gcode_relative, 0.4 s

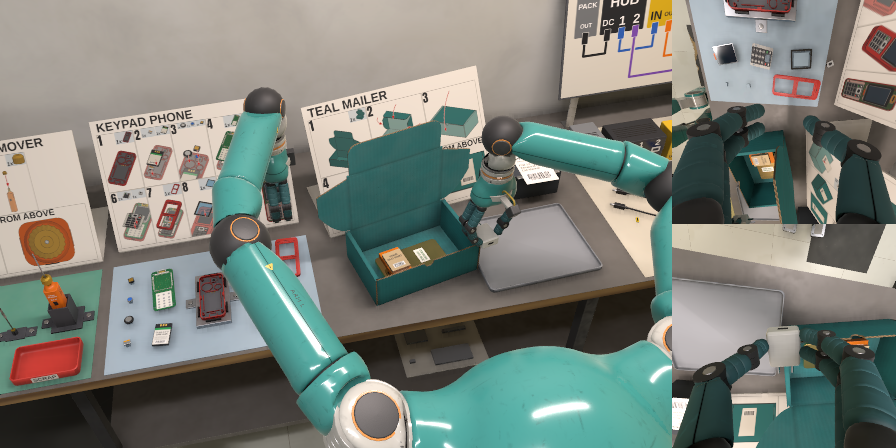R 522 -110 132, 0 3 -100, -18 98 3, 33, tips 0 -26 146, 12 25 147, -12 25 147. L 648 285 188, -1 1 -100, 100 -2 -1, 42, tips 0 30 145, 12 -29 146, -12 -29 146. Base. Camera -371 311 1096, 72 -9 -69, -19 -98 -6

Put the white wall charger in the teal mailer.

T1 G91 G1 X14.0 Y16.0 Z-0.9 A-0.1 B-0.2 C16.4 S18.7
T2 G91 G1 X0.0 Y0.0 Z0.0 A0.0 B0.0 C0.0 S42.5
